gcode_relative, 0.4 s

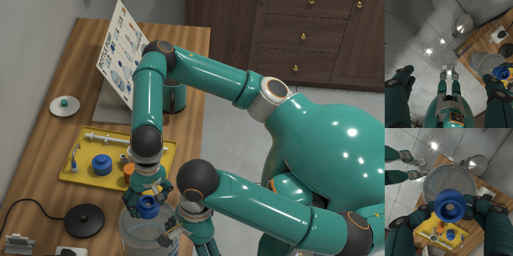R 448 -209 286, 1 1 -100, 99 -17 0, 49, tips 0 -32 145, 12 34 147, -12 34 146. L 506 32 442, 0 0 -100, 0 -100 0, 126, tips 0 75 145, 12 -74 147, -12 -74 147. Base. Camera 872 440 1364, -45 -53 -72, -79 62 4

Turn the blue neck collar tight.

T1 G91 G1 X-0.4 Y-2.8 Z19.6 A0.0 B0.0 C0.3 S59.2
T1 M100 (thumb) 0.0 -38.1 11.8
T1 M100 (index) 0.0 32.5 7.4
T1 M100 (middle) 0.0 32.6 7.1
